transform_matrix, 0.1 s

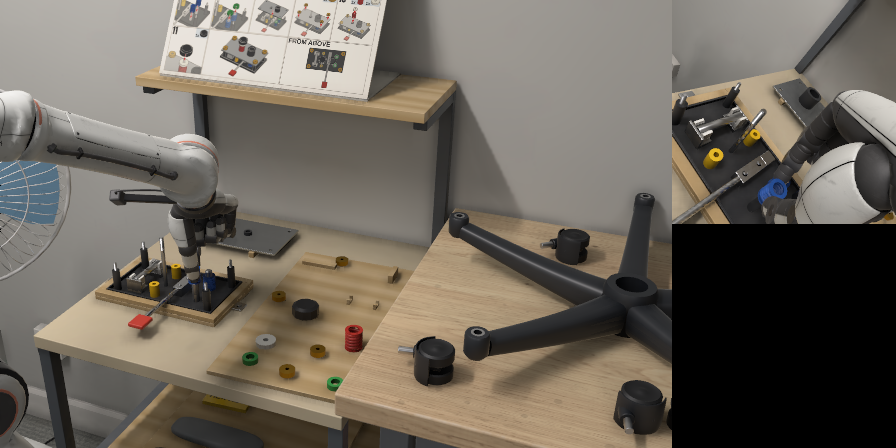R 539 -15 85, 6 4 -100, 87 48 7, 5, tips 22 49 176, 23 88 178, 9 63 89, -15 60 80, -31 59 73. Base. Camera -494 -786 785, 81 39 -44, 43 -90 1
matrix: -0.486 0.872 0.058 0.539 0.874 0.484 0.043 -0.015 0.009 0.071 -0.997 0.085; gripper: 0.005; thumb: 0.022 0.049 0.176; index: 0.023 0.088 0.178; middle: 0.009 0.063 0.089; ring: -0.015 0.060 0.080; little: -0.031 0.059 0.073
base: 0.000 0.000 0.000

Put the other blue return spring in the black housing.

matrix: -0.486 0.872 0.058 0.540 0.874 0.484 0.042 -0.015 0.009 0.071 -0.997 0.079; gripper: 0.000; thumb: 0.022 0.060 0.173; index: 0.024 0.077 0.175; little: -0.030 0.059 0.073
